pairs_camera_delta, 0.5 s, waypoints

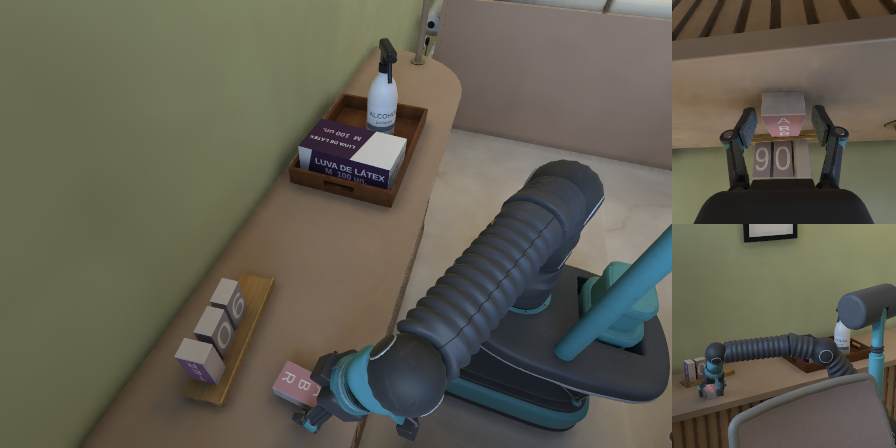R -31 253 565, -44 43 79, -42 68 -61, 70. Camera 611, -1 -67 -74

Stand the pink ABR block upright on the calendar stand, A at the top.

position x=+0 y=+0 z=+0 grip=-35
